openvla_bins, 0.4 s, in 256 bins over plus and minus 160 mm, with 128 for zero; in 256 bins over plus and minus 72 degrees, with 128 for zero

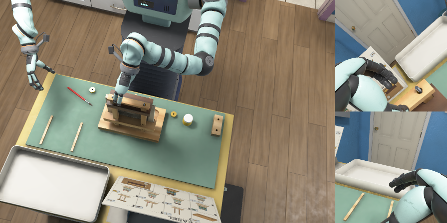R -491 -129 1206, 46 62 64, -34 79 -52, 79, tips 13 -7 104, 20 85 105, 5 85 105. L -172 -59 1075, -20 37 91, 20 -89 41, 38, tips 12 -14 104, 20 -64 105, 6 -65 106. Base. Camera 1312, 9 -40 -91

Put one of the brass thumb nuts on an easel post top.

128 128 128 128 128 128 253 128 128 128 128 128 128 128 128 128 148 109 131 128 128 128 143 128 130 128 128 125 128 128 125 128 128 128 128
